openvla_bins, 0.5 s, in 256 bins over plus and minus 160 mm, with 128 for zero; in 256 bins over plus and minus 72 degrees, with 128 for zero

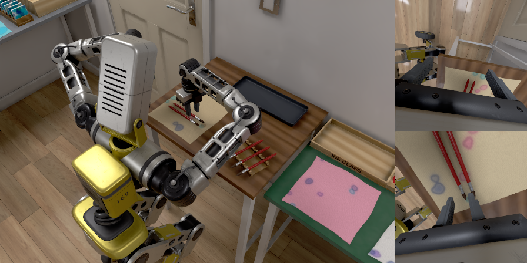R -20 -83 1319, 3 66 75, 79 -47 38, 30. L -234 -201 1377, 3 66 75, 69 -56 46, 110. Base. Camera 1004, -3 -66 -75

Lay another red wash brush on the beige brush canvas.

185 155 75 130 171 177 69 128 128 128 128 128 128 255 128 128 128
